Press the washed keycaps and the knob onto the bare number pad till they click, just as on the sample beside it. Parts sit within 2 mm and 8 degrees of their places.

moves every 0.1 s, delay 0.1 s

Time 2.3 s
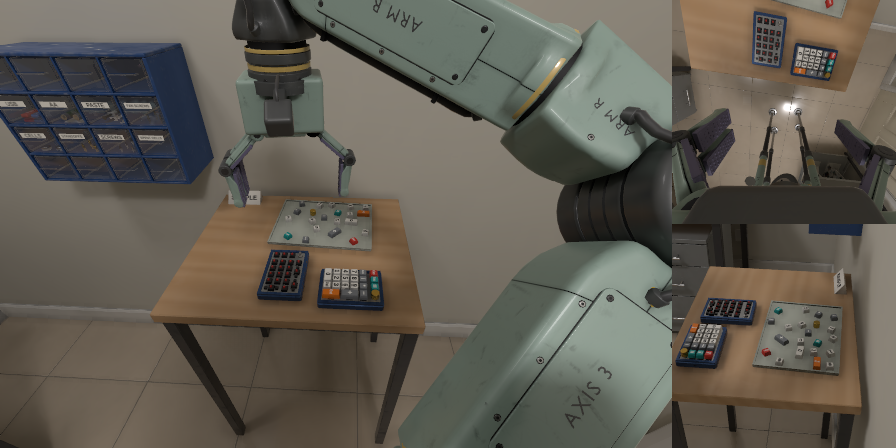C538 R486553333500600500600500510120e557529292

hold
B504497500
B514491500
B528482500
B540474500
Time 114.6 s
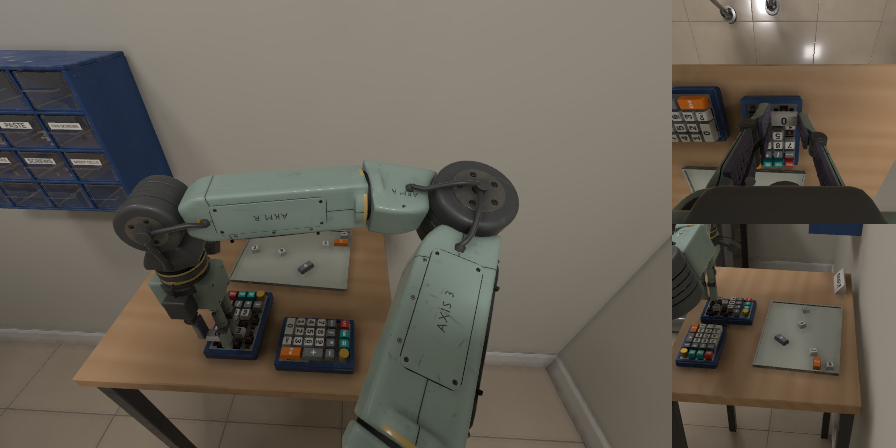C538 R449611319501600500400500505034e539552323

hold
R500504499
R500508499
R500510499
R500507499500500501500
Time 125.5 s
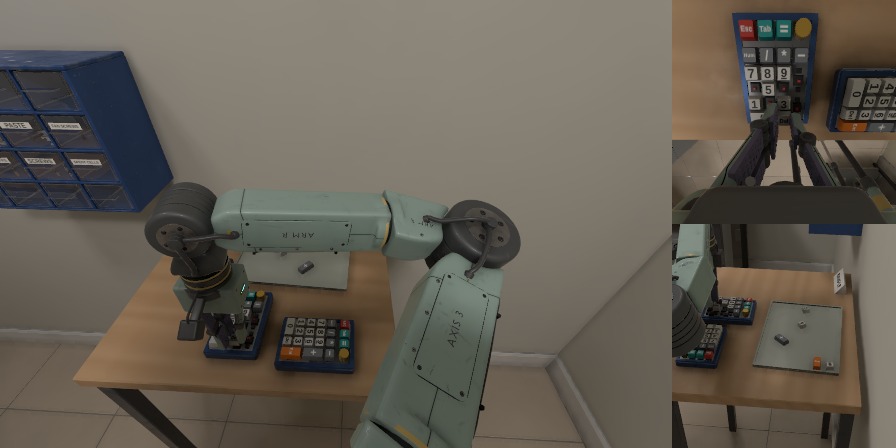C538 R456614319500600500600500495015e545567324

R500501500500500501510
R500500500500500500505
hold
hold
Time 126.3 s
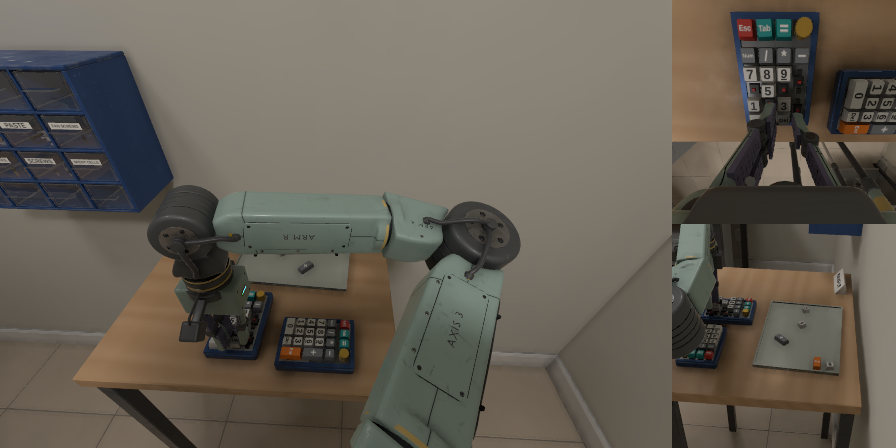C538 R456614319500600500600500495020e545567324

hold
hold
R500500500500500500480
hold
hold
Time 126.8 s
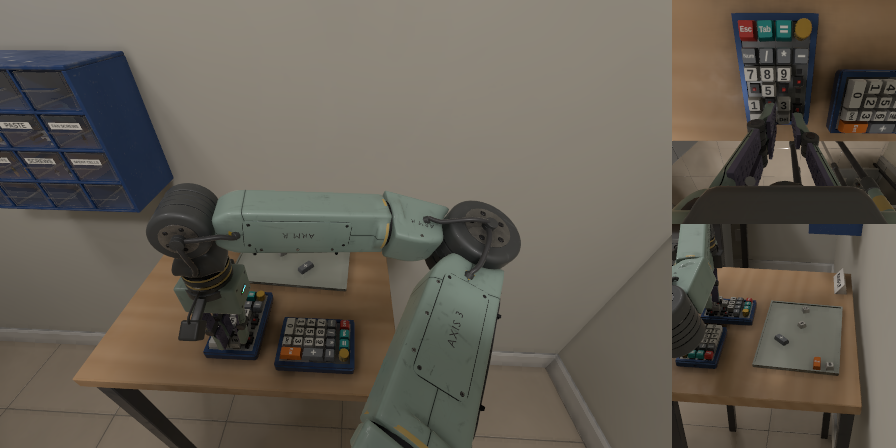C538 R456614319500600500600500495016e545567324

hold
hold
hold
R500501500
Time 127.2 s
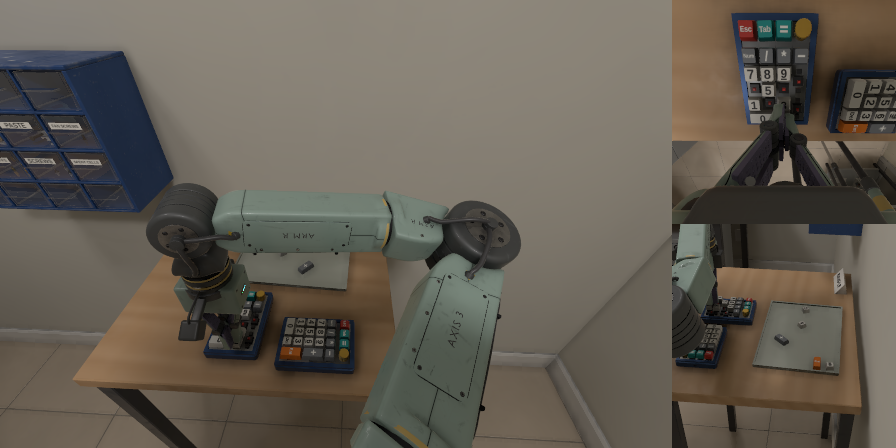C538 R456614319500600500600500495000e545567324

R500506499
R500511498
R500511498
R500511499
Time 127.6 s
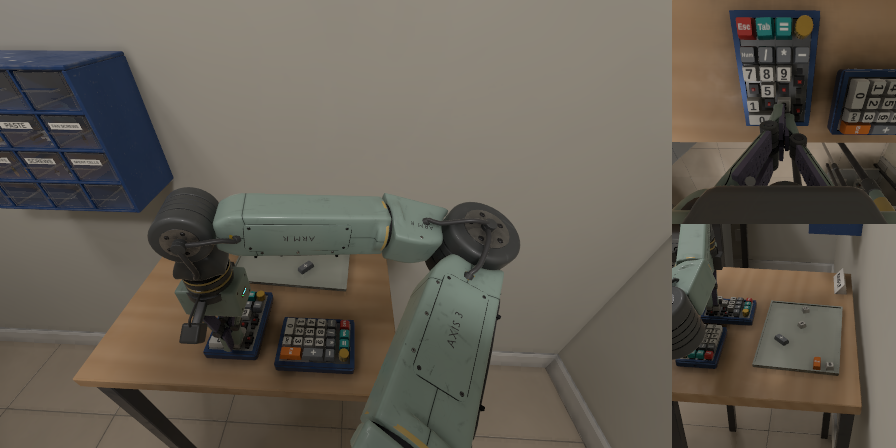C538 R456615319500600501600500495000e545568324

R500505499
R500498499
R500497499499500500500
R500497499
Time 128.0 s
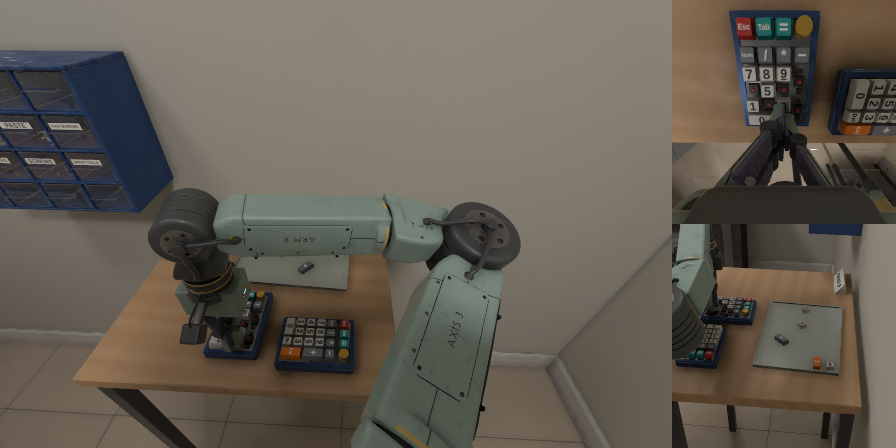C538 R456615319500600500600500495000e545567323

hold
hold
R500498500
R500495501
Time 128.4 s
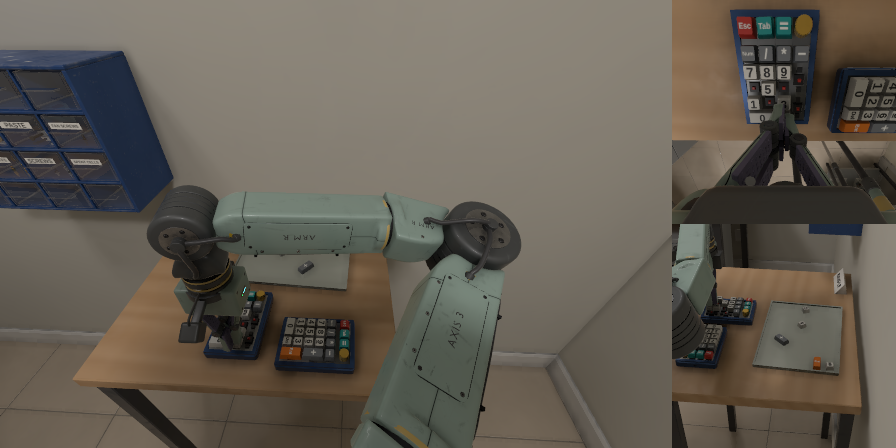C538 R456614319500600500600500495000e545567323

R503492505
R508490512500500500540
R517491525e518486485
R526493538e522486481
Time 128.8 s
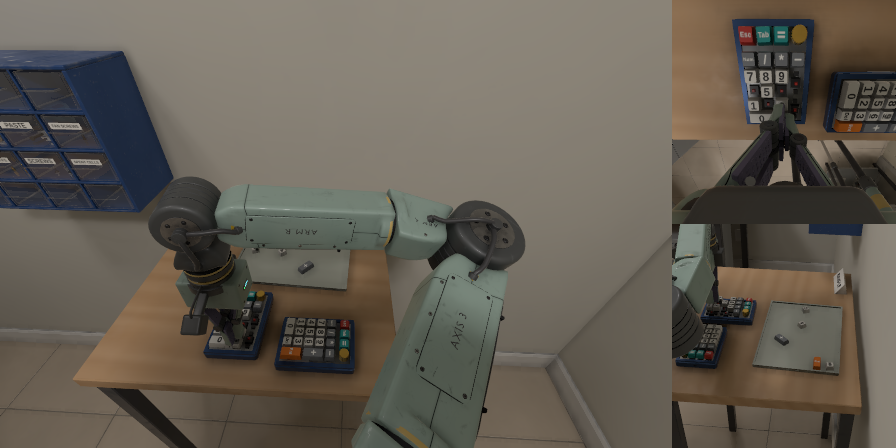C538 R457612321500600500600500495000e547566323

R533496548e525497481
R535499551e520504485
R536501554e516493484
R536500554e512491487
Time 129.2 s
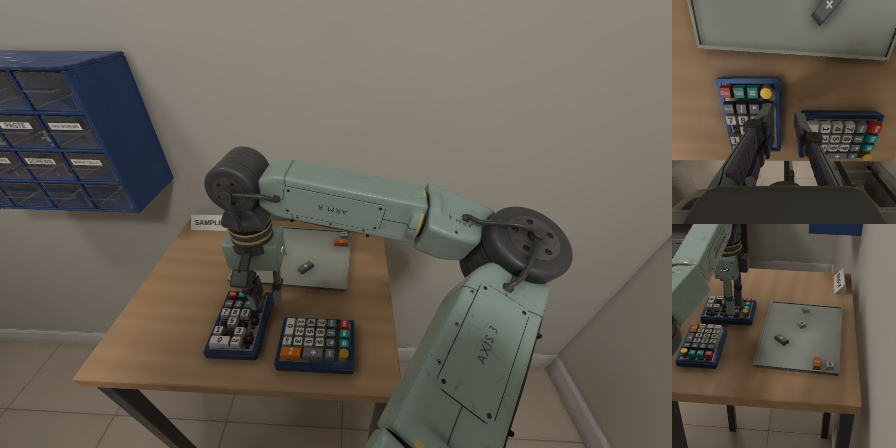C538 R469610339500600499600500495031e556564315

R536500553501501500500
R535501553
R536501554
R535501553
